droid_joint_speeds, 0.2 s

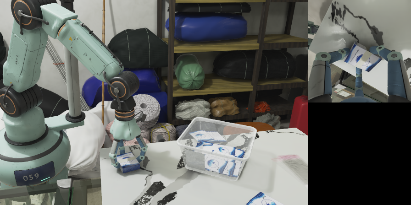R joints -37 16 108 -8 49 45, 349 265 919, -1 -1 -100, 100 -5 -1, 57, tips 0 -34 146, 33 17 146, -34 17 146. Torso joints 205. Camera 1061 -17 1428, -81 44 -38, 47 88 0

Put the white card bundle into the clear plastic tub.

[-0.04, -0.11, -0.15, 0.03, 0.25, 0.03, 0.71, 0.000, 0.000, 0.000, 0.000, 0.000, 0.000, 0.000, 0.000, 0.000, 0.000]
